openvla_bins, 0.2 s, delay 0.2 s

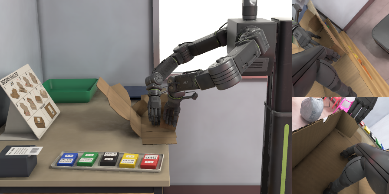R 56 112 2018, 1 97 22, 0 22 -97, 81, tips 14 -11 103, 17 87 105, 4 90 104, -11 90 102, -24 88 86. L 118 117 1813, -12 99 2, 5 2 -100, 81, tips 13 10 103, 18 -89 104, 4 -89 106, -11 -90 102, -24 -88 86. Base. Camera 1425, -2 -97 -25

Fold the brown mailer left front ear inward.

128 128 128 128 128 128 255 128 127 128 128 128 128 128 128 128 128 128 128 128 128 128 135 135 148 129 131 119 255 128 128 128 128 128 128 128 128 128 128 128 128 128 128 128 128 128 128
